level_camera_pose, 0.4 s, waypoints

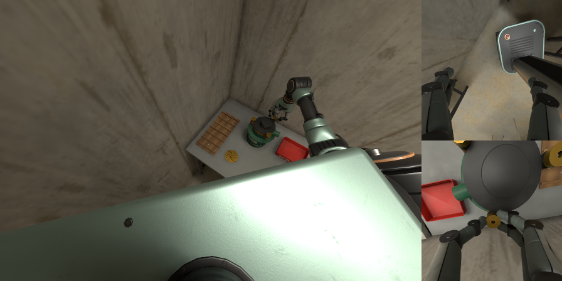R 375 672 471, 0 100 0, -73 0 69, 15, tips 0 -16 145, 12 16 146, -12 15 146. L -273 813 -107, 0 100 0, 100 0 -4, 126, tips 0 75 146, 12 -74 147, -12 -74 147. Base. Camera 867, 0 90 44, 100 0 0
R594668368500600500427500569015t500500500i500500500m500500500 L432703223500600500600500496126t500500500i500500500m500500500 B500500500

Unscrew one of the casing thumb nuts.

R594668368500600500402500481001t500515493i500488496m500489496
